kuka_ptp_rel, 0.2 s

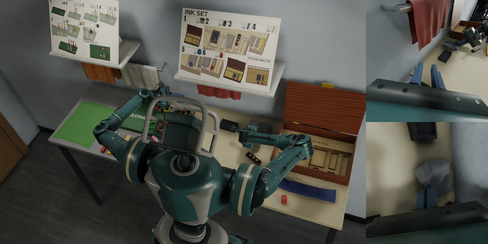R joints 79 25 -113 94 31 -60 7, 555 -91 23, 64 0 -77, 77 -1 64, 3. L joints 50 62 -55 78 136 -47 -90, 579 296 172, 50 -77 -40, -87 -44 -24, 20. Torso joints 429. Base. Camera -568 -419 1512, 56 36 -75, 39 -91 -15

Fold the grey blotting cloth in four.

R: PTP_REL {A1 -0.17, A2 -0.06, A3 -0.02, A4 0.05, A5 -0.17, A6 -0.18, A7 0.24}
R: GRIP(0.0)
